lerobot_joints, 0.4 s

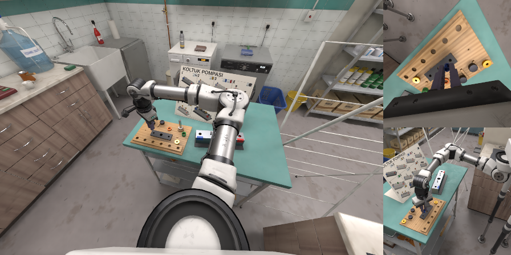R joints 26 97 -90 103 -84 87 -60, 689 224 968, 0 1 -100, 67 74 1, 13. Torso joints 677. Camera 248 2 1466, 66 1 -75, 2 -100 0
{"j1.pos": 25.6, "j2.pos": 96.7, "j3.pos": -90.4, "j4.pos": 103.5, "j5.pos": -83.7, "j6.pos": 87.5, "j7.pos": -59.9, "grip.pos": 11, "t1.pos": 677.4}

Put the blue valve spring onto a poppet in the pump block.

{"j1.pos": 41.9, "j2.pos": 98.0, "j3.pos": -87.7, "j4.pos": 112.5, "j5.pos": -81.8, "j6.pos": 88.9, "j7.pos": -67.7, "grip.pos": 0, "t1.pos": 677.3}
